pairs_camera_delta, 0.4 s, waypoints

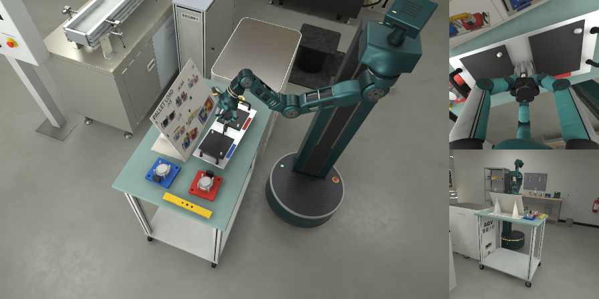R 12 -154 1448, -5 55 84, 95 -24 21, 17, tips 0 -17 151, 14 8 150, -14 8 151. Base. Camera 2128, 5 -55 -83

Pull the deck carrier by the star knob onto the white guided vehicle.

position x=+26 y=-18 z=-28 rotation rx=+0.2 ry=-4.3 rz=-6.3 grip=-15 thumb thumb_x=+0 thumb_y=+22 thumb_z=-12 index index_x=-24 index_y=-14 index_z=-17 middle middle_x=+25 middle_y=-14 middle_z=-17 | base forward=+0 left=+0 turn_left=+0.0
